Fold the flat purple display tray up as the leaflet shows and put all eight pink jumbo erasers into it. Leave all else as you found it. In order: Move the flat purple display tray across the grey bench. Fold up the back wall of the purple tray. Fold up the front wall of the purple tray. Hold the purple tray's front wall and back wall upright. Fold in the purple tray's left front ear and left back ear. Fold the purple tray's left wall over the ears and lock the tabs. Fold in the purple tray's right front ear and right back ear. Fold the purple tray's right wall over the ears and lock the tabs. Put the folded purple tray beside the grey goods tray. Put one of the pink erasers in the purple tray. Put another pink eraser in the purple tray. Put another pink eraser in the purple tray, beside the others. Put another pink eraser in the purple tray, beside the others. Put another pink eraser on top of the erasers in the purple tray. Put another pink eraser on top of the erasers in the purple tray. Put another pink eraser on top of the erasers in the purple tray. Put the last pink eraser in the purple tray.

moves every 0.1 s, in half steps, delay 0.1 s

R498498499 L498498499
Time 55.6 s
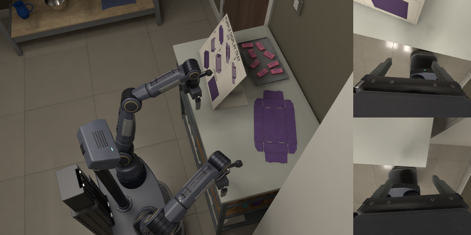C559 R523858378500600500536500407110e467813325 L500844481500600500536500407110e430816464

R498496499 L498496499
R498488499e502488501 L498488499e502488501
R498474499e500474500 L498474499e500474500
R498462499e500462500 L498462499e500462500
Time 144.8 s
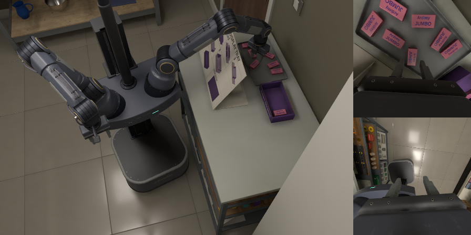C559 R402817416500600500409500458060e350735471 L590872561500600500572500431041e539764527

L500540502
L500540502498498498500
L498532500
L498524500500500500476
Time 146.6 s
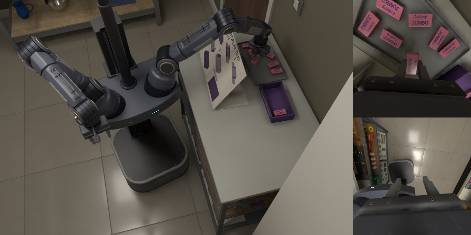C559 R402817416500600500409500458060e350735471 L591869559501600500571499429028e538762526

L526490401500526500500
L528496401500526500500
L526498399500528500500
L526498401500526500500
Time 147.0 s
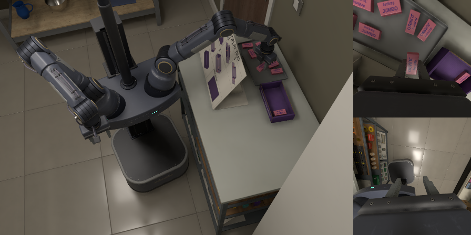C559 R402817416500600500409500458060e350735471 L597864536501600500555500416028e536760516

L526498401500526500500
L526498399500526500500
L527498397500528500500
L526498401500526500500
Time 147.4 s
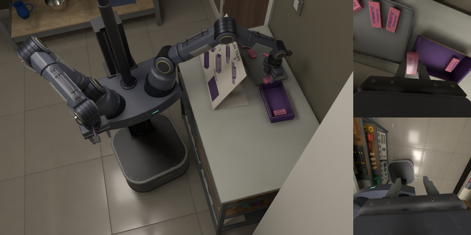C559 R402817416500600500409500458060e350735471 L603864515500600500537500407028e538763508

L526498403498526500500
L525504405498526498500
L519526430500520498500
L510550457500512500500
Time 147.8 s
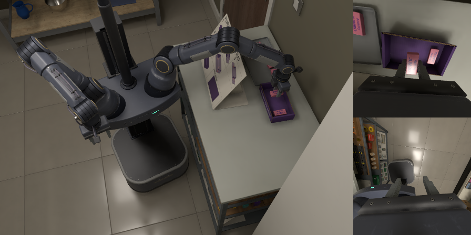C559 R402817416500600500409500458060e350735471 L608865496500600500521500402028e540768502

L503564482
L501566496
L500552498
L499534496500500498510
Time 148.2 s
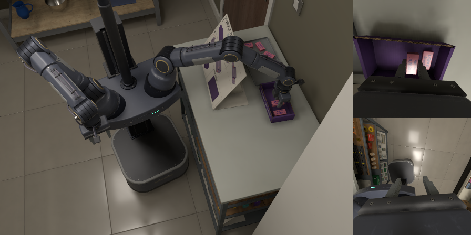C559 R402817416500600500409500458060e350735471 L610879490500600500515500401028e545779498

L498514498500500498506
L496504499
L498498502
hold
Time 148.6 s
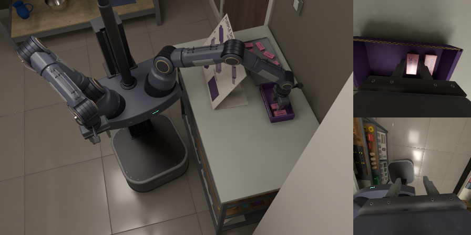C559 R402817416500600500409500458060e350735471 L610883490501600500515500401035e545780498

hold
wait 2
L498472502
L497444504500500500536
L496420513500500502500
